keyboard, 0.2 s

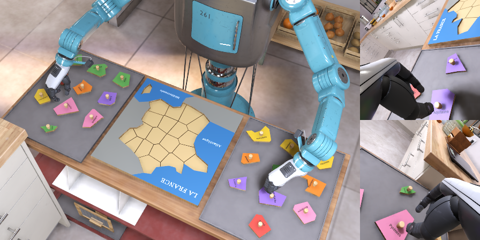R -424 1193 959, 0 100 0, -69 0 -72, 14, tips 15 26 125, 15 67 125, 6 43 74. L 317 1193 589, 0 100 0, 88 0 48, 14, tips 16 -26 124, 15 -67 125, 6 -43 74. Base. Camera 1281, 1 81 58, 100 -1 0

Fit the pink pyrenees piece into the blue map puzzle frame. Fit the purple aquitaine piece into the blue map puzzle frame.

R> f11 x1 L> d1 f10 x1
